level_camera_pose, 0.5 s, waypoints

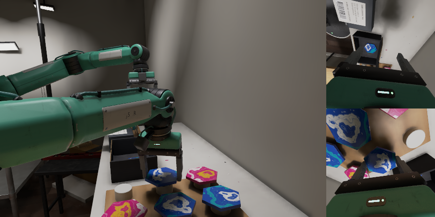R -12 279 537, 4 99 15, -97 0 22, 85. L -92 118 910, 4 98 -20, 98 0 22, 104. Base. Camera 345, -1 17 99, 100 3 0
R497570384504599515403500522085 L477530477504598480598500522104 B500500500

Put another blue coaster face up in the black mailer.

R488558385507599513412500547075 L477529477
